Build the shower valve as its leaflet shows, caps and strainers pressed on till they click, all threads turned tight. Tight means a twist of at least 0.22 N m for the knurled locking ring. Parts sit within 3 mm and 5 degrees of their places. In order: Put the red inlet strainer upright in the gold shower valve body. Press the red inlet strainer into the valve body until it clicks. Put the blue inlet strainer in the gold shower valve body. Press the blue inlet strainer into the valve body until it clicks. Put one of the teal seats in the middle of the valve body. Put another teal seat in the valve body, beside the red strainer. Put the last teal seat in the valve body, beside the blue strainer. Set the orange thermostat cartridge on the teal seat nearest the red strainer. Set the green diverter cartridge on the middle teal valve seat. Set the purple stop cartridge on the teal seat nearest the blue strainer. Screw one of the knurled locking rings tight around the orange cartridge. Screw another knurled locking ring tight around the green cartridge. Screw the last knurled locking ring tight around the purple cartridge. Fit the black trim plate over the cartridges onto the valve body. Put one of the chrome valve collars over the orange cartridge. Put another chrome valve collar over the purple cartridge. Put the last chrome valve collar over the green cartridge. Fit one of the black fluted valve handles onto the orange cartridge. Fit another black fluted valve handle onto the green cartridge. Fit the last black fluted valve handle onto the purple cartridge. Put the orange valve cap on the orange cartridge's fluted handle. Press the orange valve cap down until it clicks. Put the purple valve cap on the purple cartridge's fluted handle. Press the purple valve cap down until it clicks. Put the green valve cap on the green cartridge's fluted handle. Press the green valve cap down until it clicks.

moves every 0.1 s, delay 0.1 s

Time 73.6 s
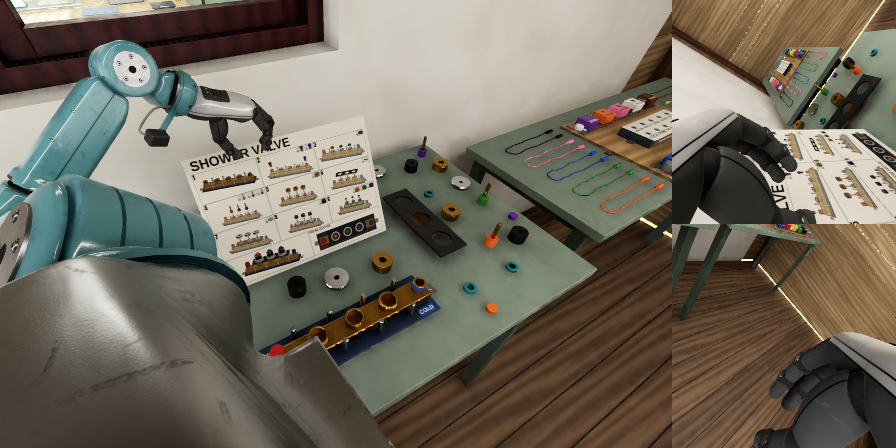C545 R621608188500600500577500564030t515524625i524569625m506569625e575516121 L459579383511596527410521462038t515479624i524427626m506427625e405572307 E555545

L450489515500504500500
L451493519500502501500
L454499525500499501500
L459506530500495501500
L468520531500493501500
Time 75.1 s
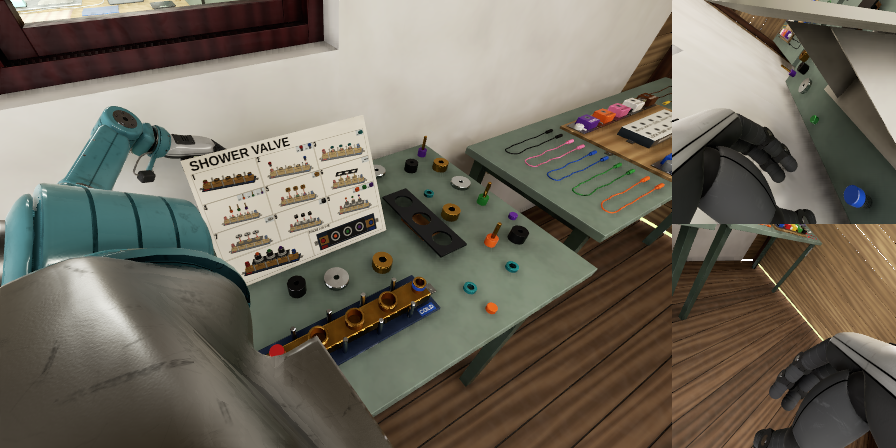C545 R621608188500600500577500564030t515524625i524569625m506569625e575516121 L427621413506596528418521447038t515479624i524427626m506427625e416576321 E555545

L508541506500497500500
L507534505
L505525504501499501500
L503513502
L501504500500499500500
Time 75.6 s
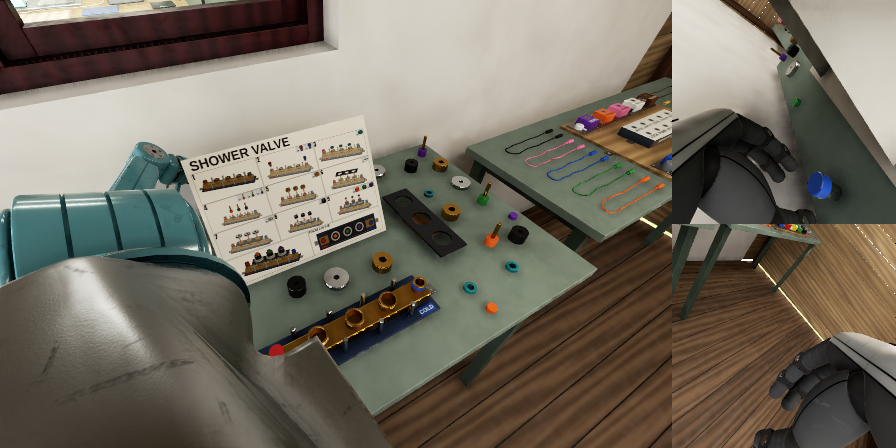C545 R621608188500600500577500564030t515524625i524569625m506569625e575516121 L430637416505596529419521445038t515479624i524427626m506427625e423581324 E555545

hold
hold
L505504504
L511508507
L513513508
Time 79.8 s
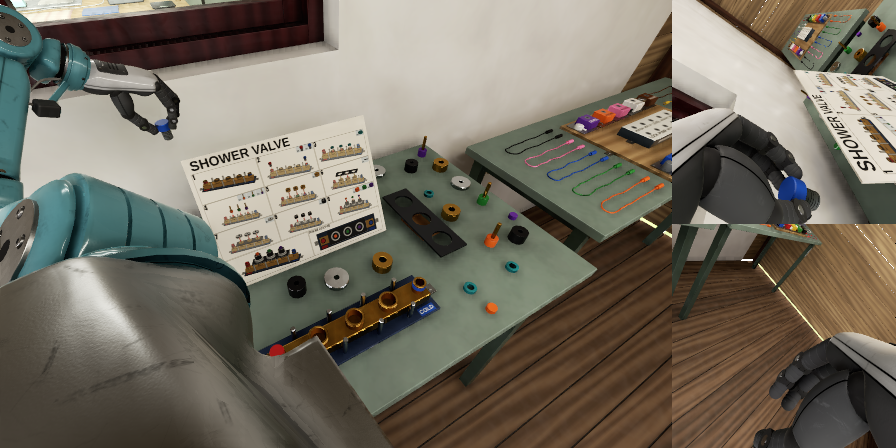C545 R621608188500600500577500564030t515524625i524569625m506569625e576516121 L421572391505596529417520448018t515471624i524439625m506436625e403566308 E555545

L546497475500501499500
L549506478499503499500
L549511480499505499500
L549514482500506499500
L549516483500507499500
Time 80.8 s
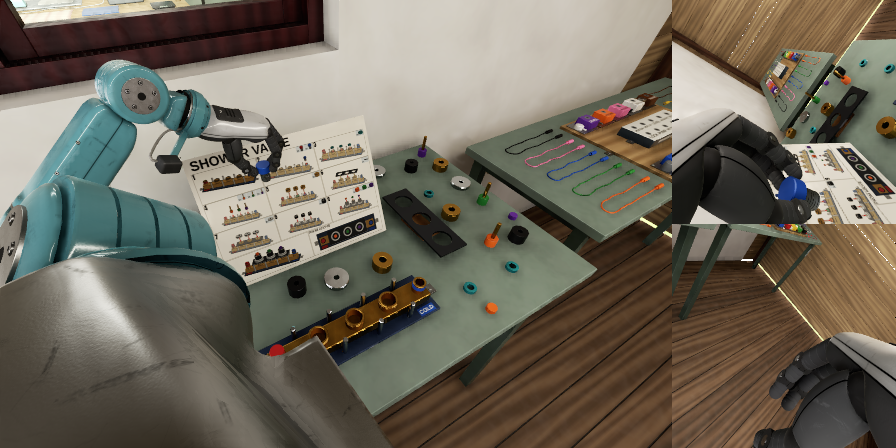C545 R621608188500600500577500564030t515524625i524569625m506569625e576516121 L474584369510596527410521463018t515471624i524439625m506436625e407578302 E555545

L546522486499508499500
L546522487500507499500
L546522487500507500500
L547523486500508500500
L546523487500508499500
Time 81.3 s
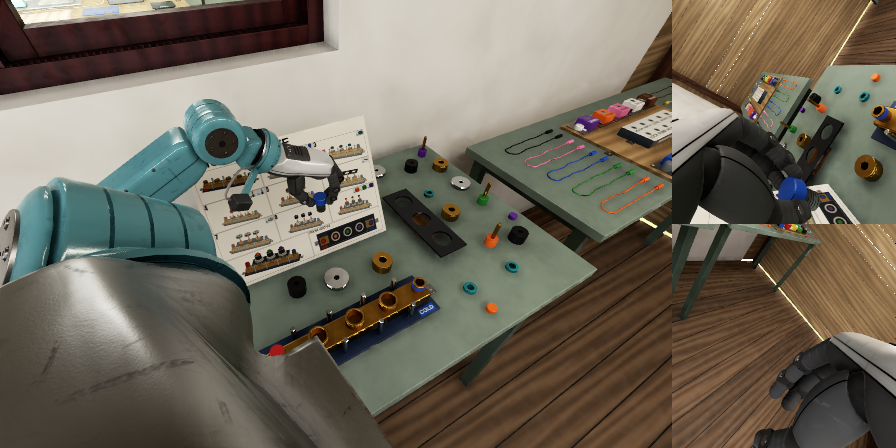C545 R621608188500600500577500564030t515524625i524569625m506569625e576516121 L497595362514596525406520474018t515471624i524439625m506436625e410578309 E555545

L546523487500507499500t502484495i498508497
L546524487500507500500
L546524487500507500500
L545525488500507499500
L544527488500507499500
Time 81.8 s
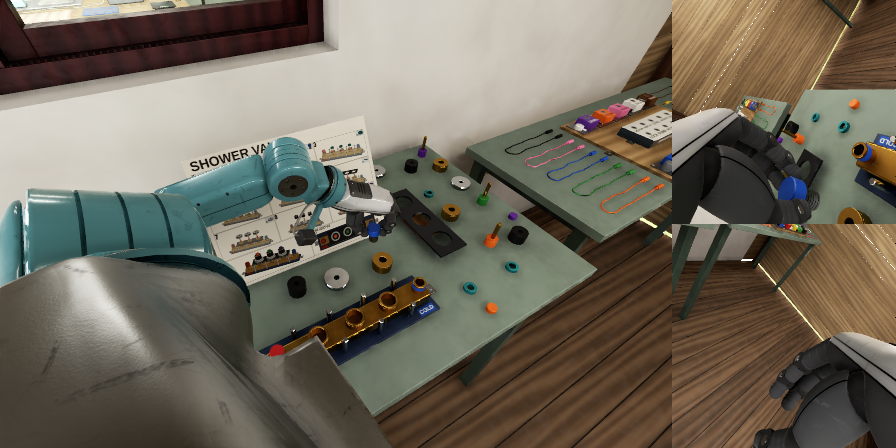C545 R621608188500600500577500564030t515524625i524569625m506569625e576516121 L525609354518596523403521488018t515470624i524438625m506436625e424581325 E555545

L543528489500507500500e536522511
L540530489500507500500
L536531490500506500500
L525527493500504500500
L514521496500502499500
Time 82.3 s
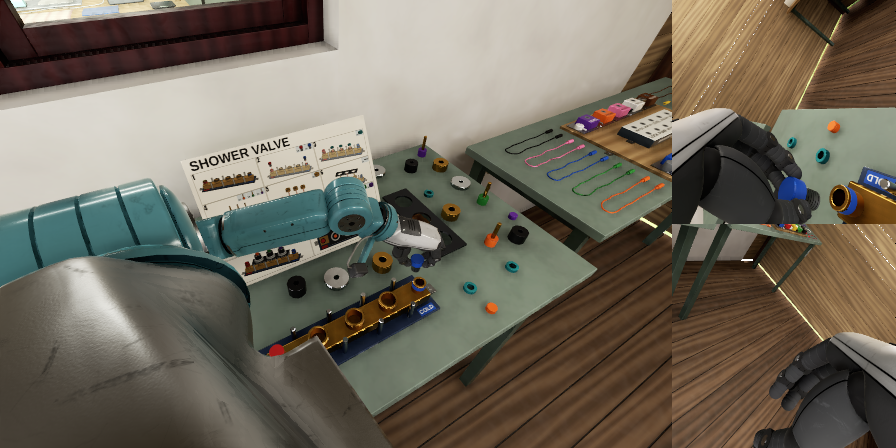C545 R621608188500600500577500564030t515524625i524569625m506569625e575516121 L543623348519596521402520498018t515470624i524438625m506436625e439590328 E555545

L506513499
hold
hold
hold
L500502500500500502500
L501504501499500503500
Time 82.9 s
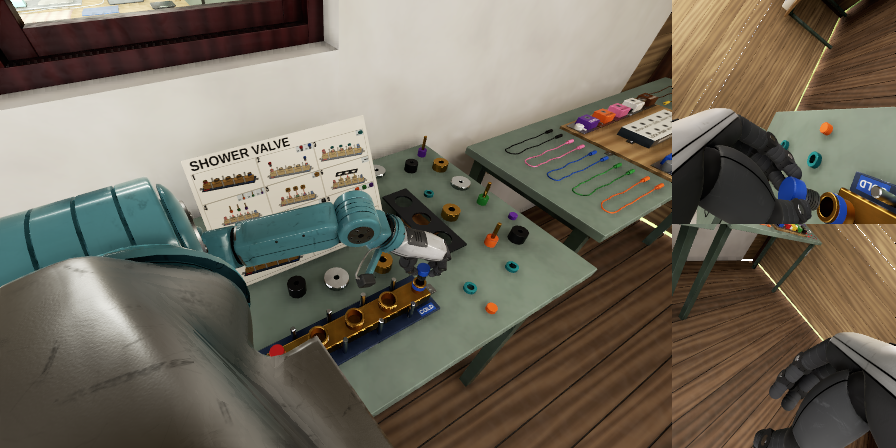C545 R621608188500600500577500564030t515524625i524569625m506569625e575516121 L546628348520596521402521499018t515470624i524438625m506436625e442593326 E555545

L502505501499500503500
L501506501499500503500
L500506500
L500505499
L500504500
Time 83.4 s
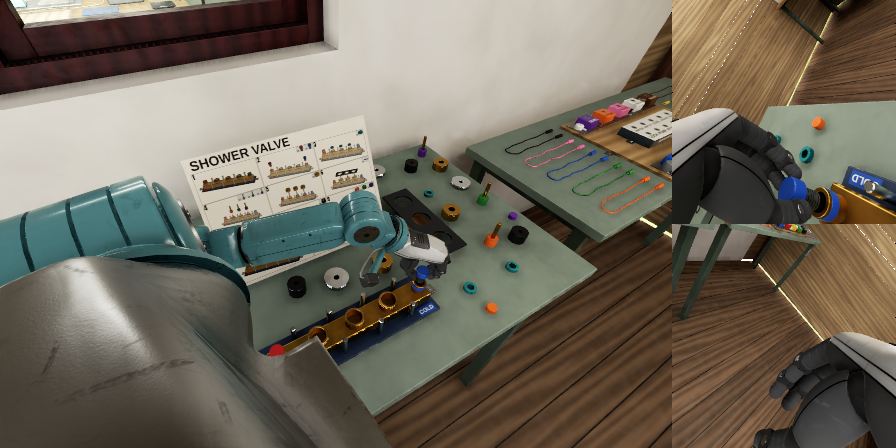C545 R621608188500600500577500564030t515524625i524569625m506569625e575516121 L546631348516597520401516499018t515470624i524438625m506436625e444594327 E555545

L500503501
L501502501
L501501501
hold
L499500500
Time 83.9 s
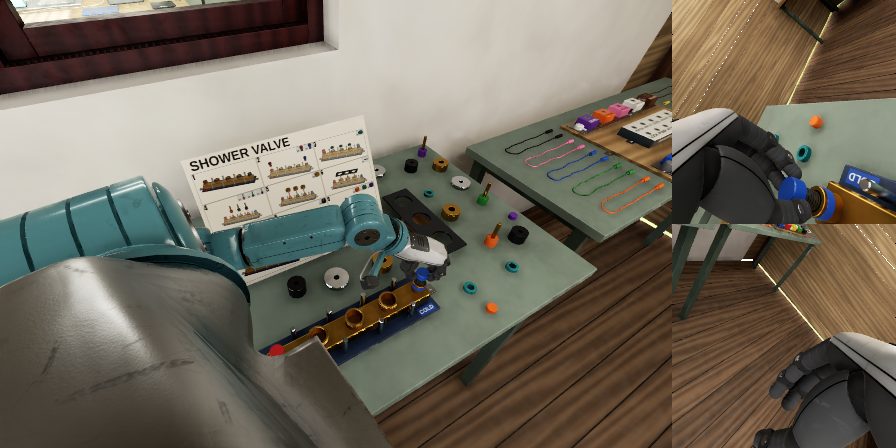C545 R621608188500600500577500564030t515524625i524569625m506569625e575516121 L546632348516597520401516499018t515470624i524438625m506436625e445594327 E555545

L498501499
hold
L501500499
L502501499
L501502500
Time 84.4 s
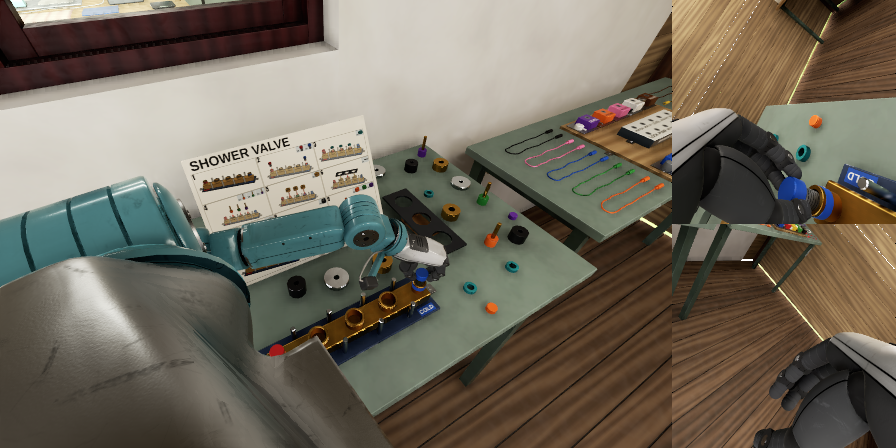C545 R621608188500600500577500564030t515524625i524569625m506569625e575516121 L546632348516597520401516499018t515470624i524438625m506436625e445594326 E555545

L500503501
L499507501
L500510500
L500508500
hold
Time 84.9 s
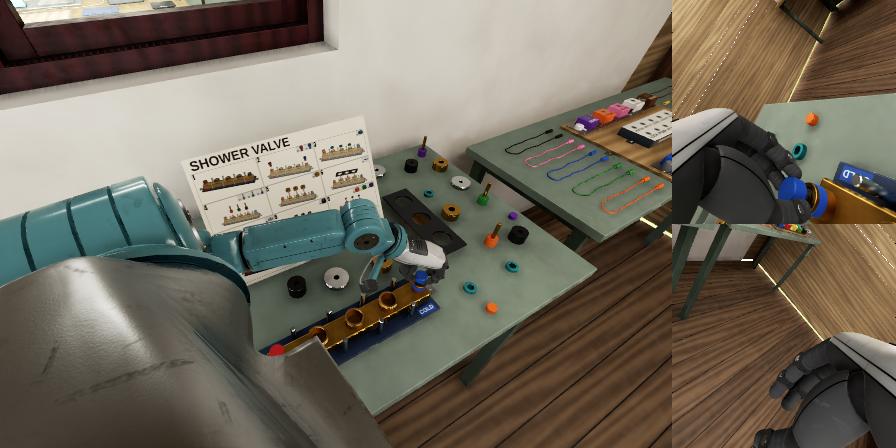C545 R621608188500600500577500564030t515524625i524569625m506569625e575516121 L546636348516597520401516499018t515470624i524438625m506436625e445595326 E555545

hold
hold
Lt500492498i499504499m500504499
Lt501500500i500501500m500501500
Lt500501500i500499500m500499500
Lt500501500i500498500m500498500
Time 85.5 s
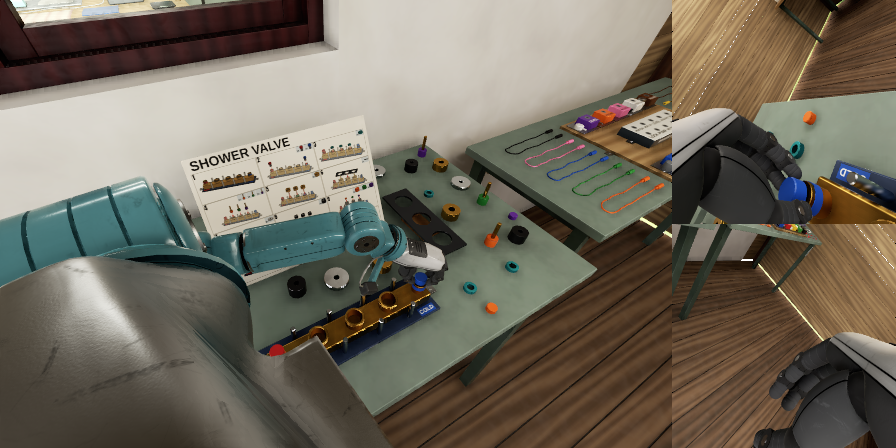C545 R621608188500600500577500564030t515524625i524569625m506569625e575516121 L546636348516597520401516499020t516472625i524438625m506436626e445595326 E555545

Lt500501500i500497500m500497500
Lt500502500i500497500m500497500
Lt500503500i500497500m500496500
Li500496500m500498500
hold
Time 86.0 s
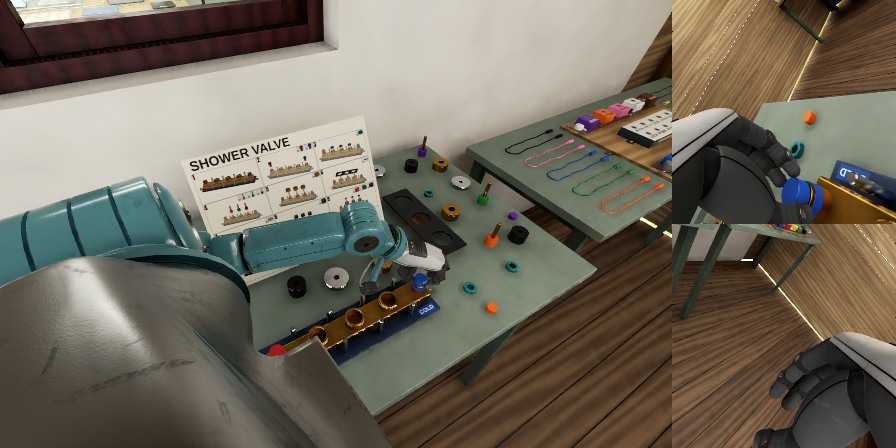C545 R621608188500600500577500564030t515524625i524569625m506569625e575516121 L546636348516597520401516499028t515475625i524433625m506431626e445595326 E555545

hold
L500495500m501500500
L500485500
L502481501498501502500
L506486502494501505500
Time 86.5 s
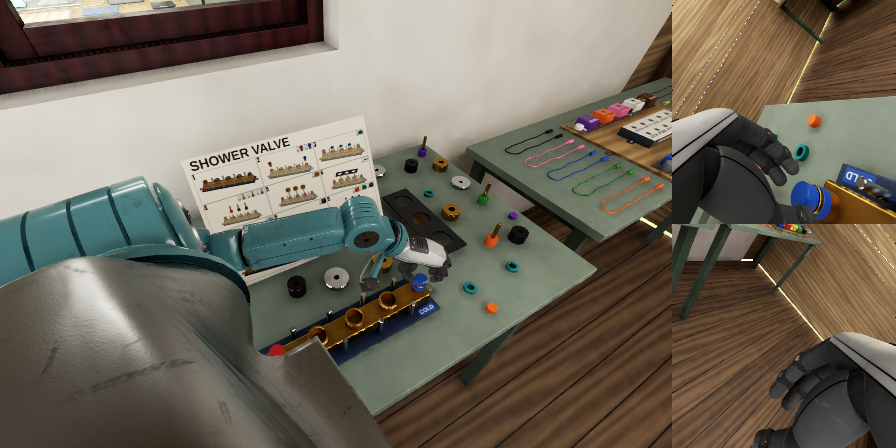C545 R621608188500600500577500564030t515524625i524569625m506569625e576516121 L546631348515597519401515500030t515476625i524431625m507431626e445593328 E555545

L509493502492501507500
L510497501491501507500
L510499501491501506500
L510500501492500506500
L508504501494500505500
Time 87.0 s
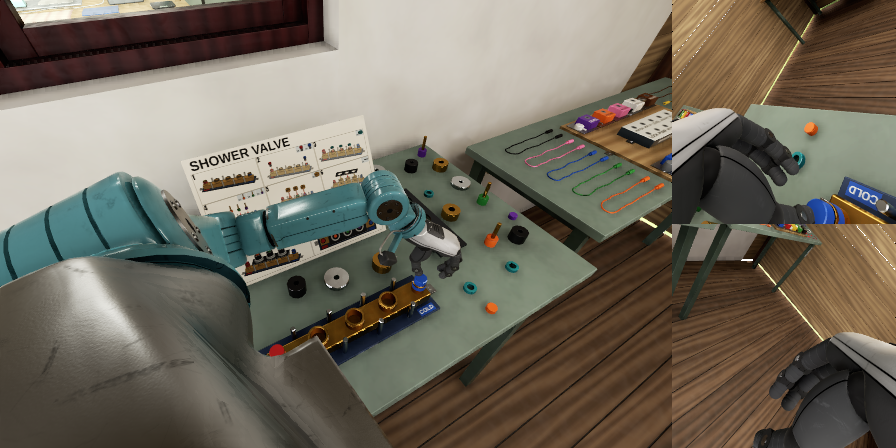C545 R621608188500600500577500564030t515524625i524569625m506569625e575516121 L550629349504600505400504500030t515476625i524431625m507431626e454592333 E555545

L504509500496500503500
L501512501
L500511500
L500510500
L500513500500500501500
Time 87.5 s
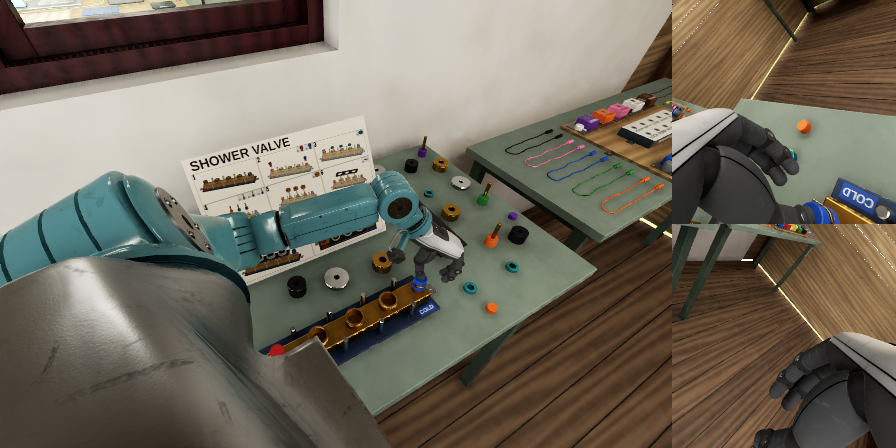C545 R621608188500600500577500564030t515524625i524569625m506569625e576516121 L552633349501600500400501499031t516476624i524431625m507431626e459592333 E555545

L500514500t499499500
hold
hold
L498513499t499497500
Rt499496501i499506502m500497498
Rt499485502i497518503m499483486 Lt499497500
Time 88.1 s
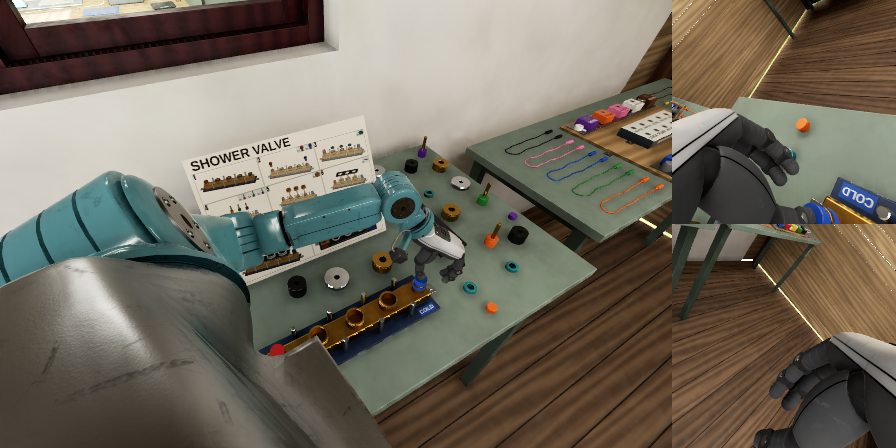C545 R621608189500600500577500564030t515524625i524569625m506569625e576516121 L553634349499600500400499499031t515477624i524431625m507431626e460593334 E555545

Rt500473501i496529501m499476469 Lt499497500
Rt501470498i495529497m500479460 Lt499496500
Rt501478496i494518495m501493468
Rm501499480
hold
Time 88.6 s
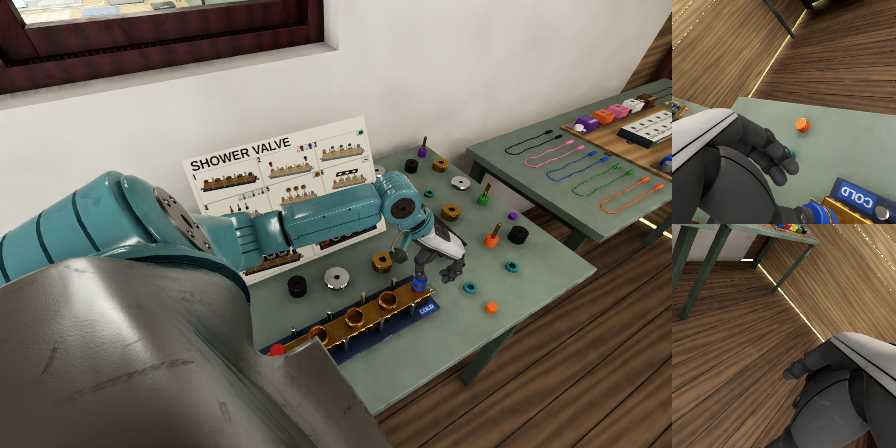C545 R621608189500600500577500564065t515493625i518602625m506543584e576516121 L553634349499600500400499499031t515477624i524431625m507431626e460593334 E555545

Lt499496500
hold
Rm500500499 L499509500t499495500
L499494500
L497477501500499500500
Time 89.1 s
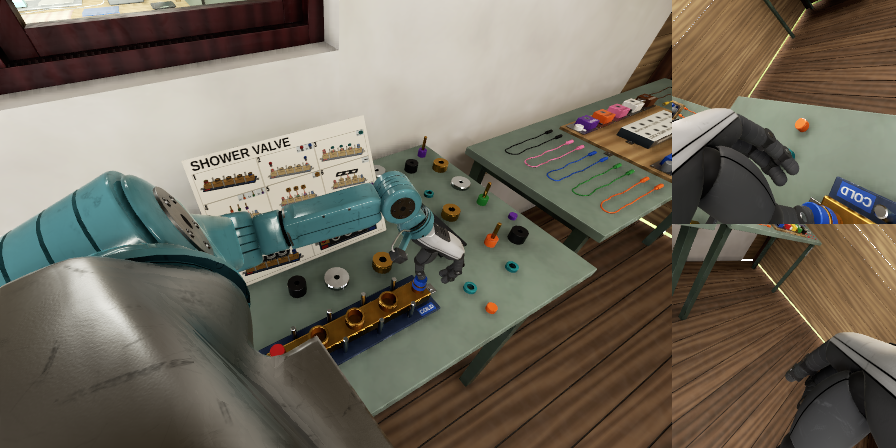C545 R621608188500600500577500564069t515488623i516601625m506544574e575516121 L552633349498600500400498499028t514474624i524431625m507431626e460592334 E555545

L485466503500495499500t500500501
L470467504500491499500t501503500e471488504
L459474506500488499500e460486500
L453480508500487500500e453483497
L451484508500486500500e451481493
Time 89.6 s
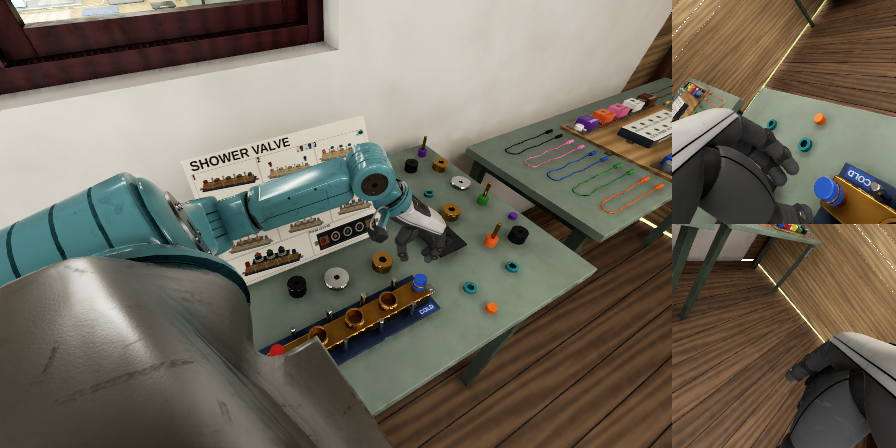C545 R621608188500600500577500564069t515488623i516601625m506544574e575516121 L536618351499600500402499482029t515475624i524431625m507431626e443585335 E555545

L451486508500485500500e453482487
L452487508500485500500e458487481
L455489507500486500500e465494476
L465493506500489501500e476500478
L475496505500493501500
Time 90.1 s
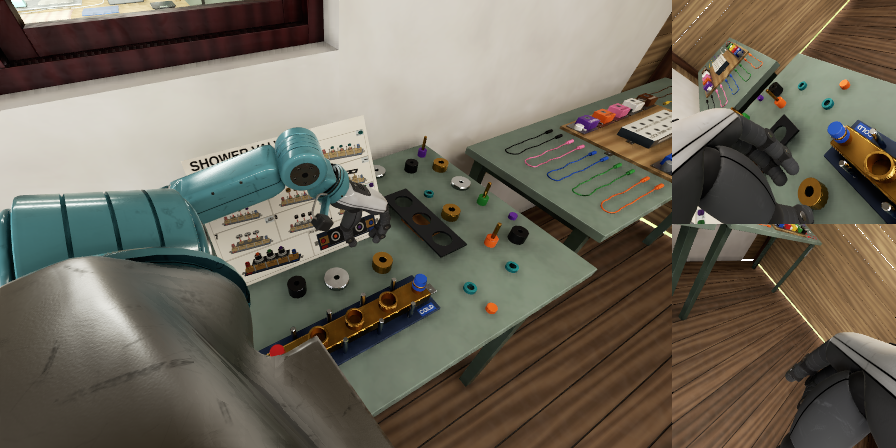C545 R621608188500600500577500564069t515488623i516601625m506544574e576516121 L513611355501600500408500460029t515475624i524431625m507431626e425580327 E555545

L487498503500496501500
hold
hold
hold
hold
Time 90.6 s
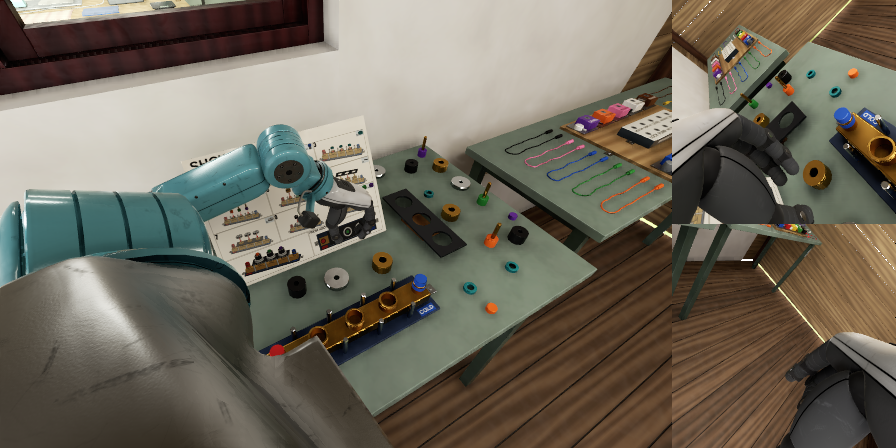C545 R621608188500600500577500564069t515488623i516601625m506544574e576516121 L509611356499600500411500455029t515475624i524431625m507431626e421580323 E555545

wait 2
B500499501
B501497505
B503495511
B504493516
B505490521
B506487526
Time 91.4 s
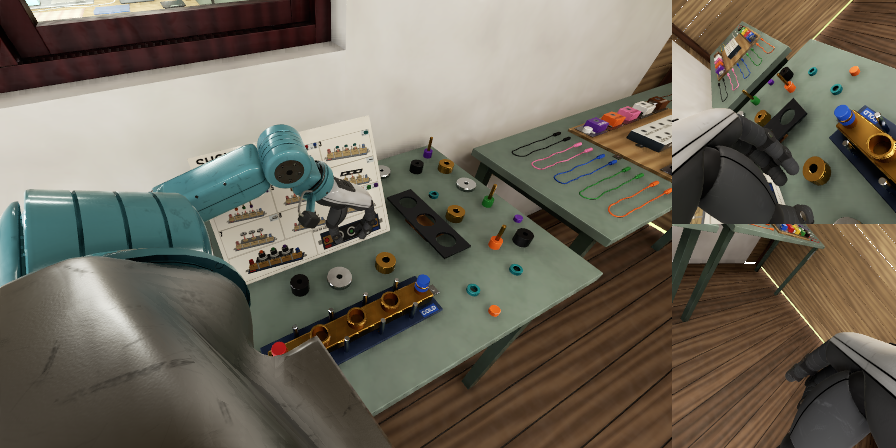C545 R621608188500600500577500564069t515488623i516601625m506544574e576516121 L509611356500600500411500455029t515475624i524431625m507431626e421580323 E555545

B507485531
B508483536
B510481541
B511478545
B512476549
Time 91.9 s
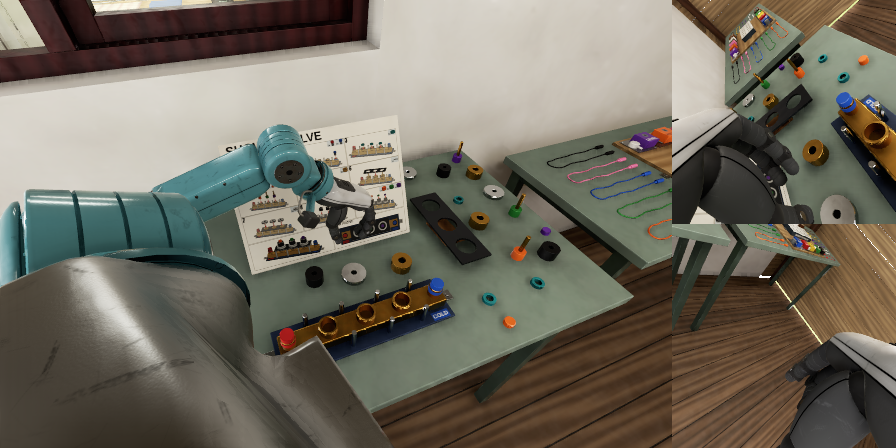C545 R621608188500600500577500564069t515488623i516601625m506544574e576516121 L509611356500600500411500455029t515475624i524431625m507431626e421580323 E555545

B513475554
B514473558
B515471561
B516470564
B517469568
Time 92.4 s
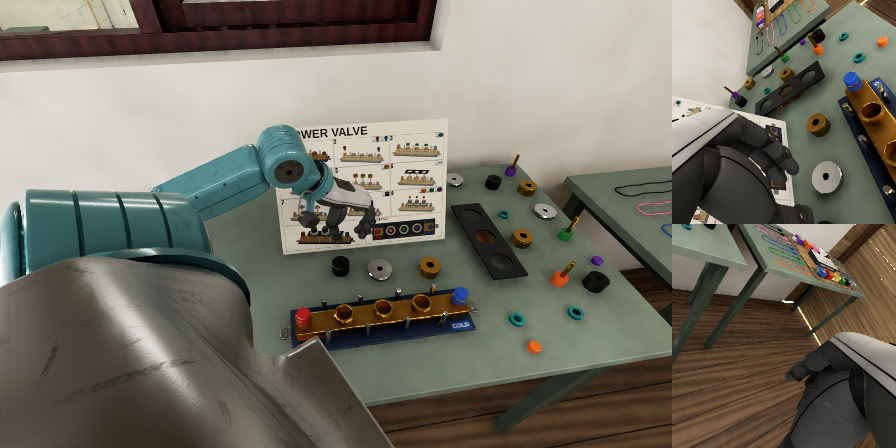C545 R621608188500600500577500564069t515488623i516601625m506544574e580516122 L509611356500600500411500455029t515475624i524431625m507431626e420580320 E555545

B517467571
B518466573
B519465575
B520463578
B520463580
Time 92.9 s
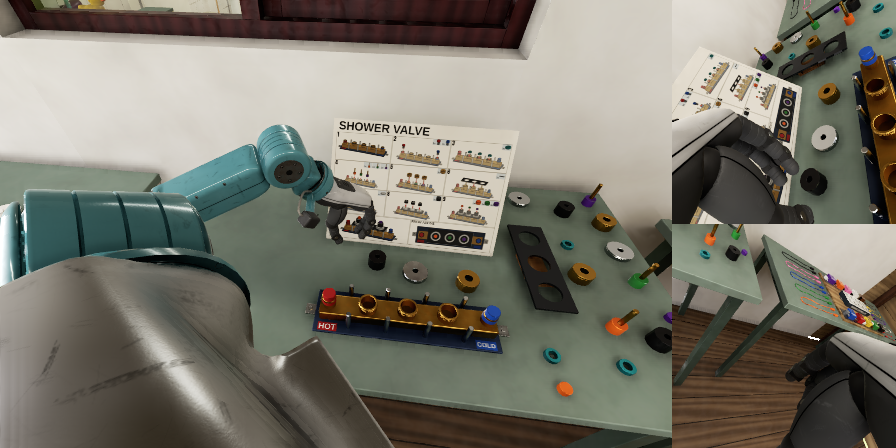C545 R621608188500600500577500564069t515488623i516602625m506544574e576516121 L509611356500600500411500455029t515475624i524431625m507431626e421580323 E555545

B520463581
B521462582
B521461582
B521461583
B521461583
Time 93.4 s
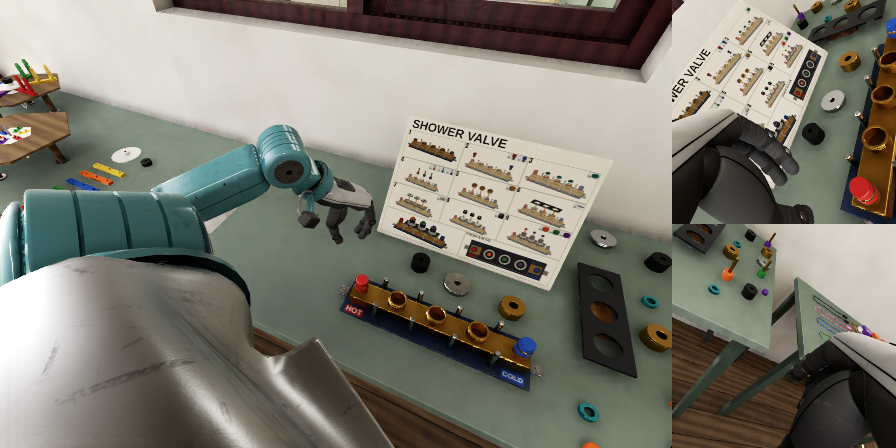C545 R621608188500600500577500564070t515488623i516602625m506544574e581516123 L509611356500600500411500455029t515475624i524431625m507431626e420580319 E555545

B521462583
B521462583
B521462582
B520462580
B520463578
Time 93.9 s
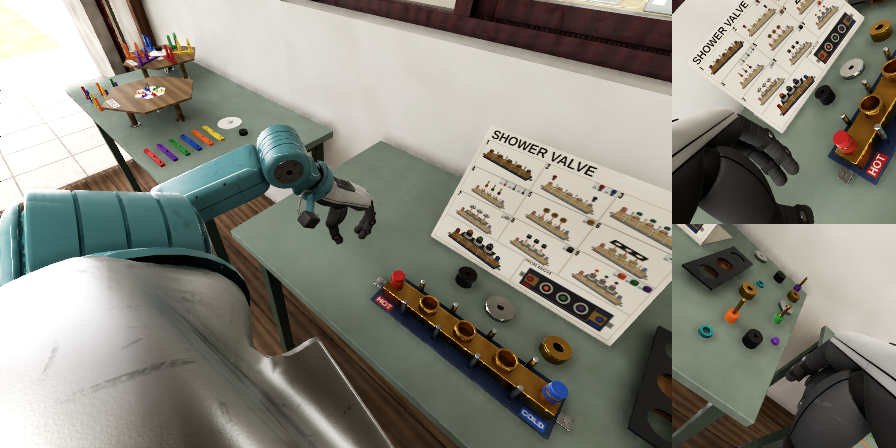C545 R621608188500600500577500564070t515488623i516602625m506544574e576516121 L509611356500600500411500455029t515475624i524431625m507431626e421580323 E555545

B520464577
B519465575
B518467572
B517468569
B516469567
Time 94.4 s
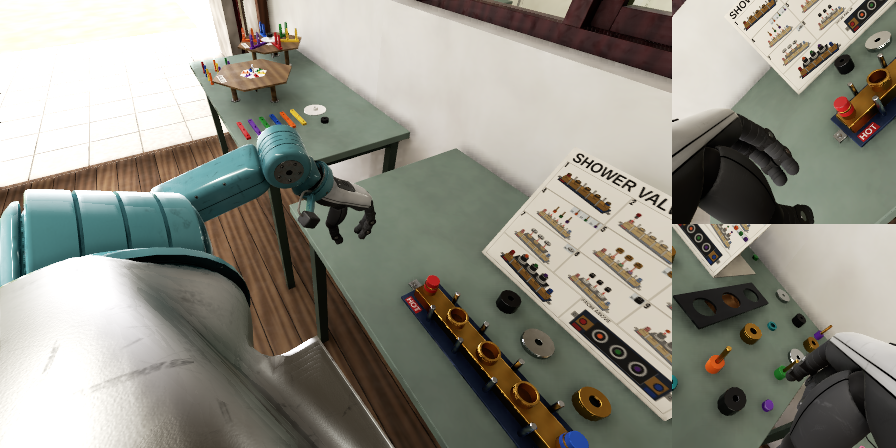C545 R621608188500600500577500564070t515488623i516602625m506544574e580516122 L509611356500600500411500455029t515475624i524431625m507431626e420580320 E555545

B515470564
B515472560
B514474555
B512475551
B511477548
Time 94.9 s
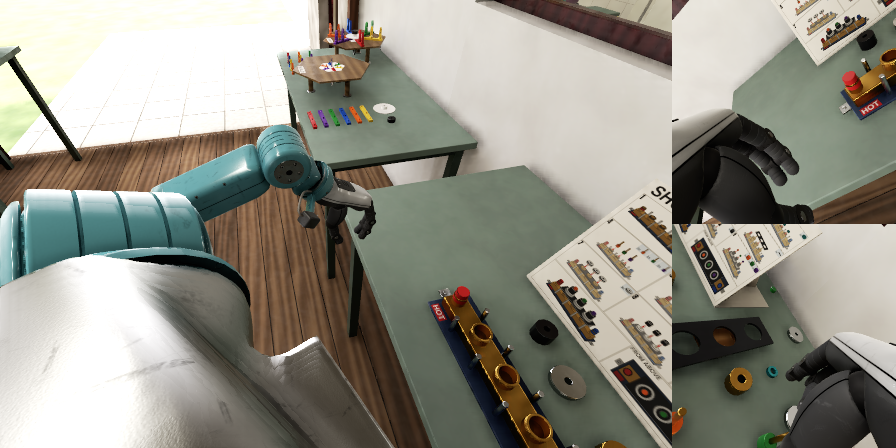C545 R621608188500600500577500564070t515488623i516602625m506544574e579516122 L509611356500600500411500455029t515475624i524431625m507431626e420580320 E555545

B510480544
B509482539
B508484534
B507486529
B506488524
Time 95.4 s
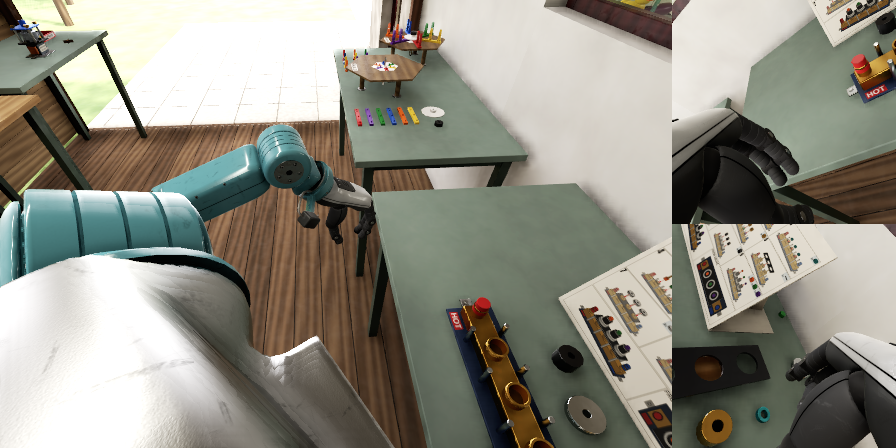C545 R621608188500600500577500564070t515488623i516602625m506544574e577516121 L509611356500600500411500455029t515475624i524431625m507431626e421580322 E555545

B504491519
B503493514
B502496508
B501498503
hold
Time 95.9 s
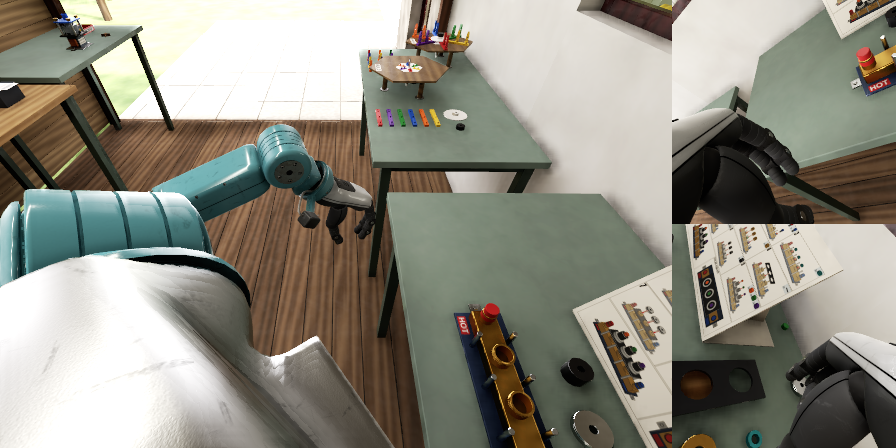C545 R621608188500600500577500564070t515488623i516602625m506544574e576516121 L509611356500600500411500455029t515475624i524431625m507431626e421580323 E555545

hold
hold
hold
E491500
E469502
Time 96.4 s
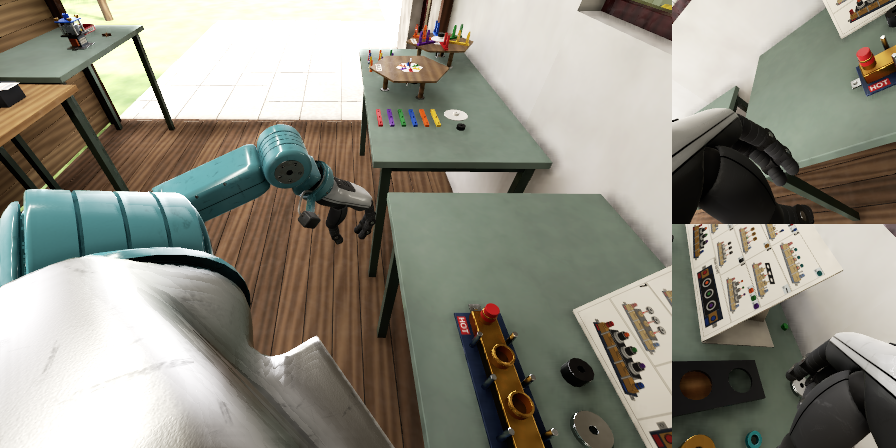C545 R621608189500600500576500565070t515488623i516602625m506544574e576516122 L508611356499600500411500455029t515475624i524431625m507431626e420580322 E554545

E438504
E406506
E379508
E361509
E352510
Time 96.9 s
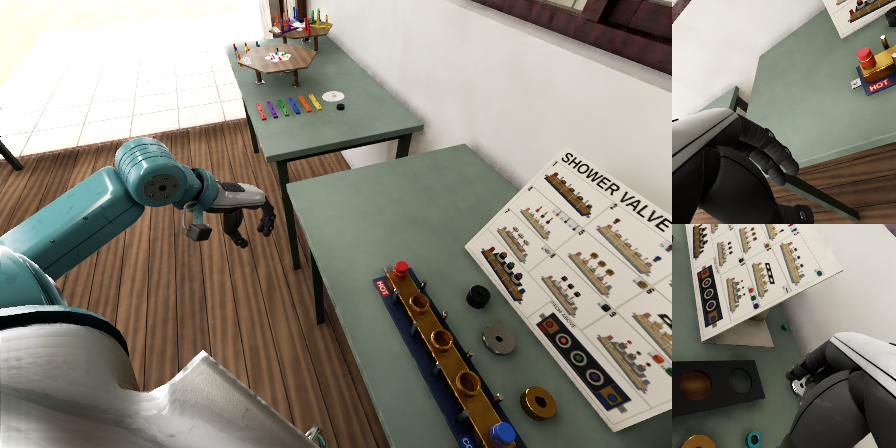C547 R628608244500600500542500591070t515488623i516602625m506544574e616516163 L455610347500600500438500421029t515475624i524431625m507431626e390580280 E530547

E355510
E368509
E390507
E420505
hold
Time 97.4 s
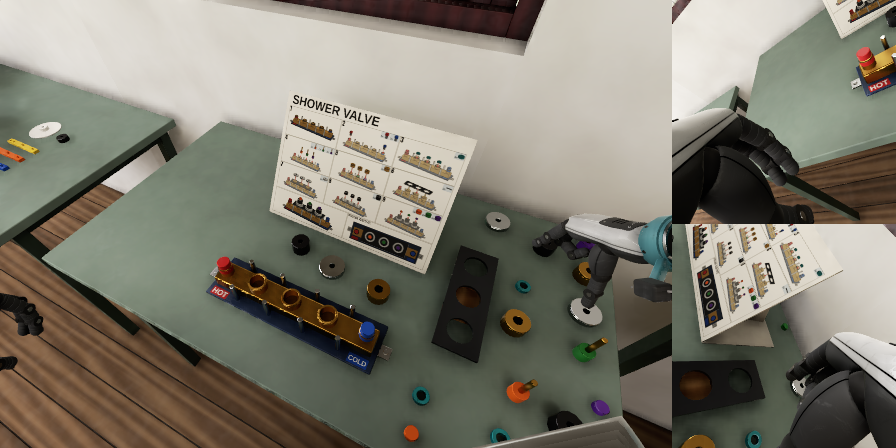C550 R584607329500600500467500594070t515488623i516603625m506544574e631515263 L387609282500600500510500401029t515475624i524431625m507431626e388579189 E485550

hold
hold
hold
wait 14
R499501499500499500500t500502501i500498501
R495504495500496500500t500511502i500493501
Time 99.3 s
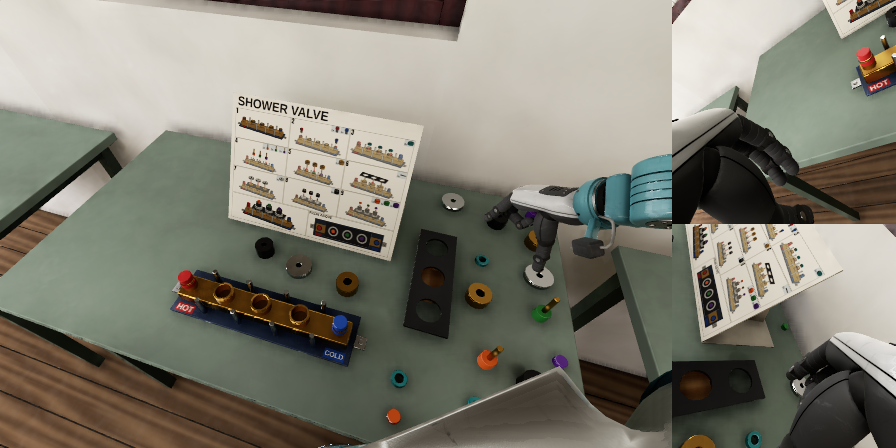C550 R577607334500600500460500592070t515488623i516603625m506544574e629515272 L384609274500600499517500402029t515475624i524431625m507431626e391579181 E481550

R489507490500492500500t500516501i500488501
R483511484500488500500t500514499i500488497
R479515480500484500500t500509494i500490492
R476517478500482500500t500509488i500489485
R476517477500482500500t500510484i500489485
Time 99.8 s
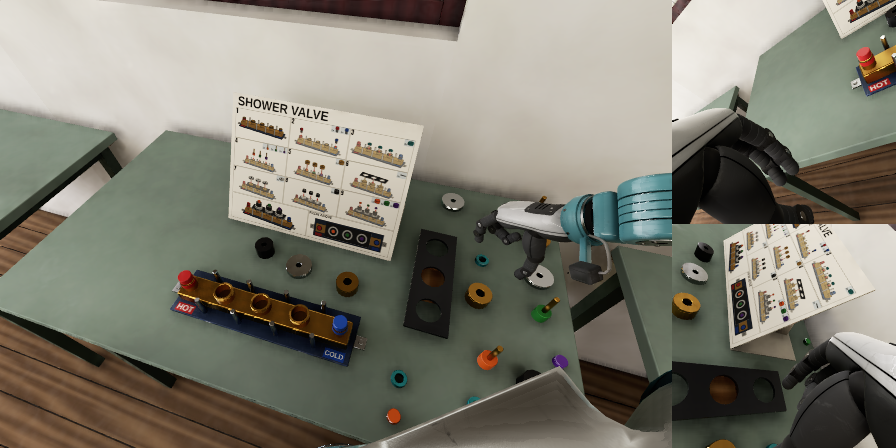C550 R569612327500600500442500581043t516507621i516585620m506544574e629520274 L384609274500600499517500402029t515475624i524431625m507431626e391579181 E481550

R475518476500482500500t501510487i501492490
R475518476500481500500t500505493i500497496
R476518477500481500500t500503497i500499499
R476517477499482501500t500502500
R475518477499482500500
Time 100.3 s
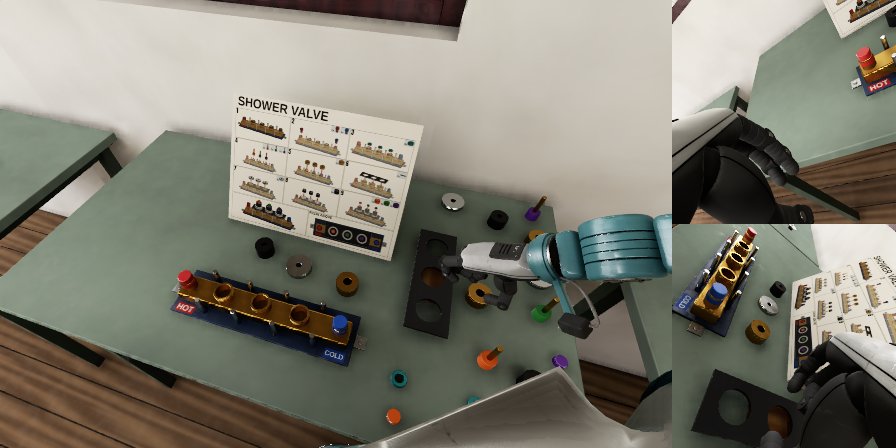C550 R555622314500600500418500557027t516518606i516576608m506544574e629532279 L384609274500600499517500402029t515475624i524431625m507431626e391579181 E481550

R475518477500481500500t500501500
R475519477500481500500
R476519477500482500500
R476520477500482500500
R476520477500481500500
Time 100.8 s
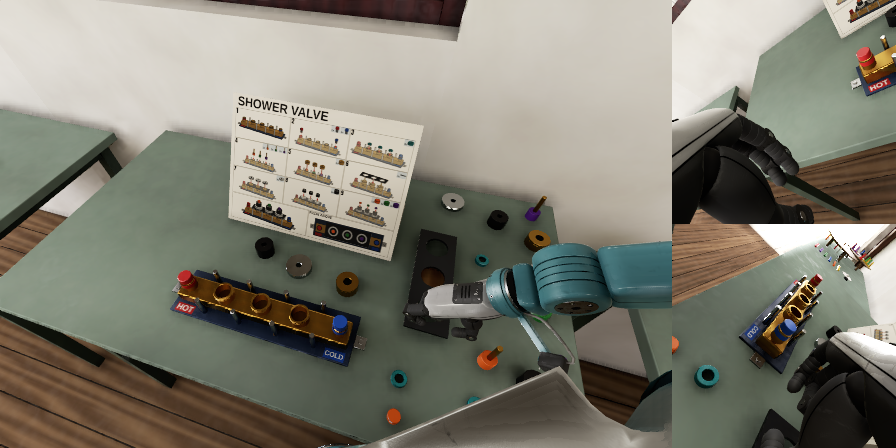C550 R543631303500600500404500529025t516519606i516575608m506544574e628548281 L384609274500600499517500402029t515475624i524431625m507431626e391579181 E481550

R476521478500481500500
R478521480500483500500
R483519484500487500500
R489516489500491500500
R494510494
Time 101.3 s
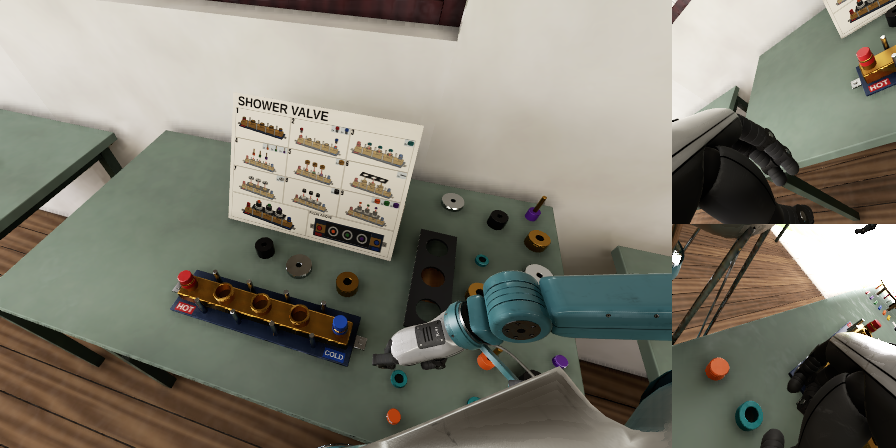C550 R531643291500600500400500497025t516519606i516575608m506544574e620570282 L384609274500600499517499402029t515475624i524431625m507431626e391579181 E481550

hold
hold
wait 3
R501500500
hold
hold
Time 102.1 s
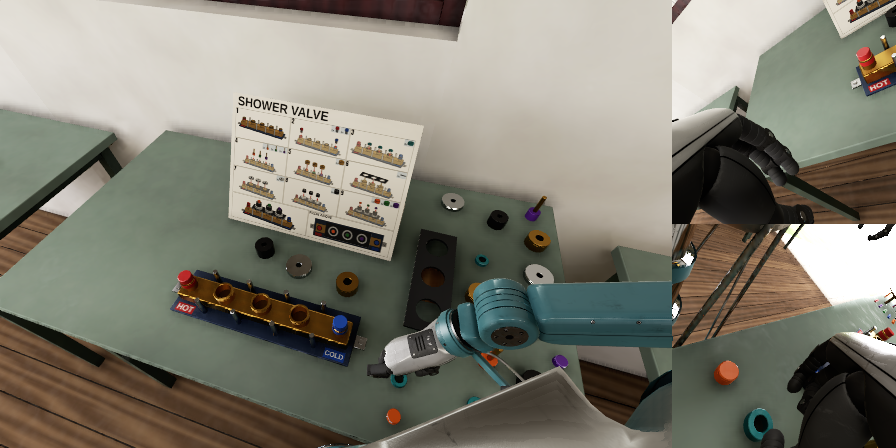C550 R530645290500600500400500495025t516519606i516575608m506544574e620570282 L384609274500600499517500402029t515475624i524431625m507431626e391579181 E481550

hold
R500509501
R499518502
R499521501
R499519501
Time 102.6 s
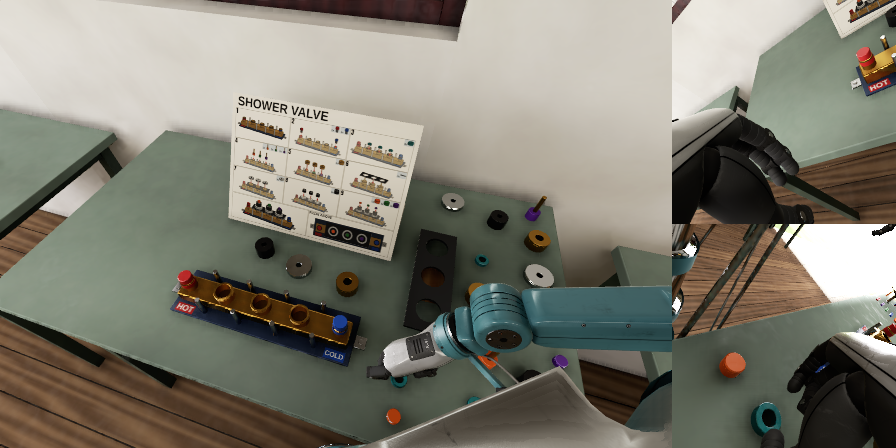C550 R530649291500600500400500495025t516519606i516575608m506544574e619572282 L384609274500600499517500402029t515475624i524431625m507431626e391579181 E481550

R500512500
hold
R500500500
hold
Rt500502500i500497500
Rt501504500i501495500
hold
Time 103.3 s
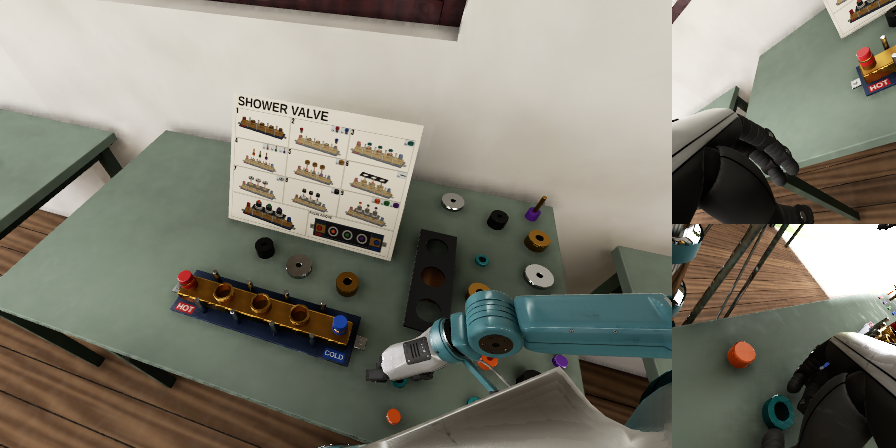C550 R530654291500600500400500495024t516520606i516574608m506544574e617575281 L384609274500600499517500402029t515475624i524431625m507431626e391579181 E481550

Ri501495500
Ri500495500
Rt500501500i500495500
Rt500503500i500495500
Rt500504500i500495500
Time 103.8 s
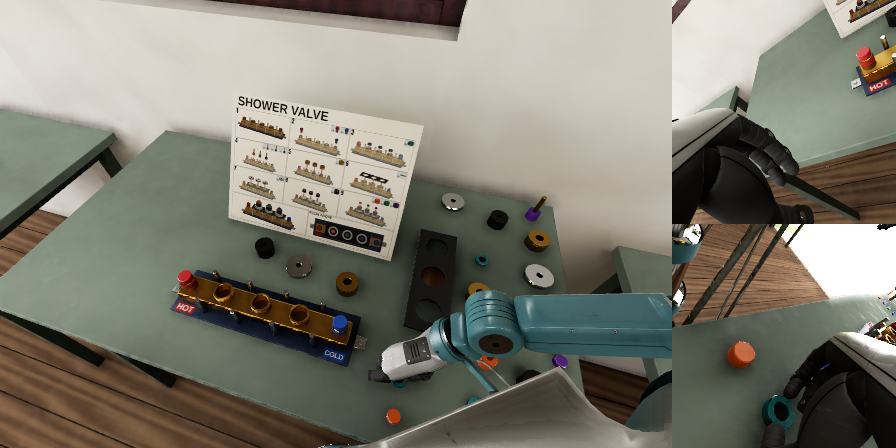C550 R530653291500600500400500495015t517524607i517566608m506544574e617575281 L384609274500600499517500402029t515475624i524431625m507431626e391579181 E481550

Rt500504500i500495500
Rt500500499i500499500
Rt500502499i501497498m500500499
Rm500500497
R500499500t501504499i501496498
